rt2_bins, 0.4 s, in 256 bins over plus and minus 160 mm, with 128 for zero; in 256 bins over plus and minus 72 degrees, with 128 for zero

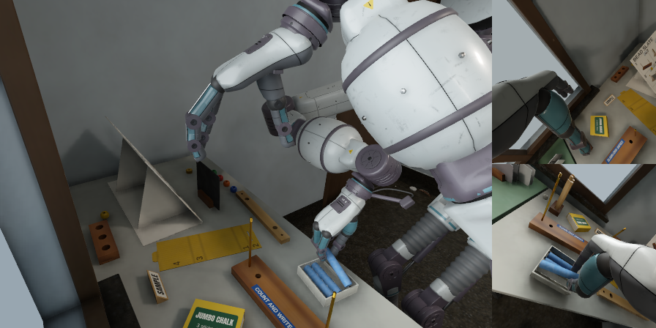R 527 119 846, 1 -7 -100, 98 21 -1, 5, tips 23 39 152, 24 74 155, 9 56 79. L 771 204 1211, 0 0 -100, -100 0 0, 119, tips 22 14 152, 30 -130 154, 6 -130 154. Base. Camera 874 630 1400, -21 -86 -46, -97 23 2

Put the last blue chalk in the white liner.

0 128 130 121 128 128 128 255 128 128 128 128 128 128 128 128 128 128 128 128 128 128 128 0 128 128 128 128 128 128 128 128 128 128 128 128
